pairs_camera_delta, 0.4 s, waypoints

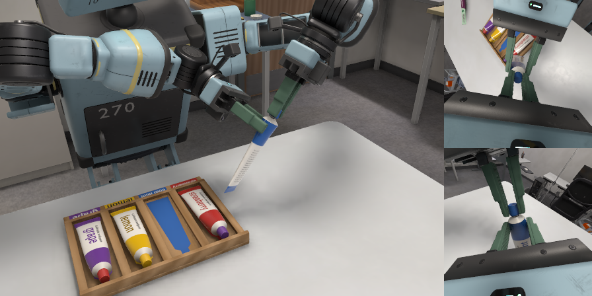R 79 -41 788, 73 60 -33, -41 0 -91, 36. L 102 -71 777, -48 85 22, 43 1 90, 16. Base. Camera 553, -5 -86 -51

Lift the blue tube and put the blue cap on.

R: position x=-1 y=-1 z=-1 rotation rx=+0.2 ry=+0.4 rz=-0.3 grip=-6 | L: position x=+0 y=+2 z=+2 rotation rx=-22.8 ry=+41.2 rz=+10.8 grip=-7 | base forward=+0 left=+0 turn_left=+0.0
